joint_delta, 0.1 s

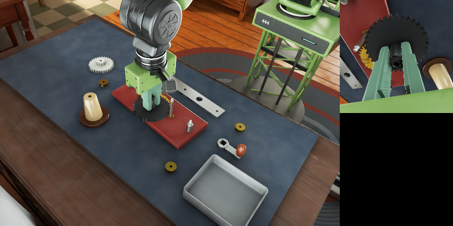R joints -3 46 83 0 51 93, 971 52 110, -1 0 -100, 100 0 -1, 17. Torso joints 582. Camera 1302 413 606, -51 -46 -73, -71 71 5

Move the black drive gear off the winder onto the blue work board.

R504544439500513497483
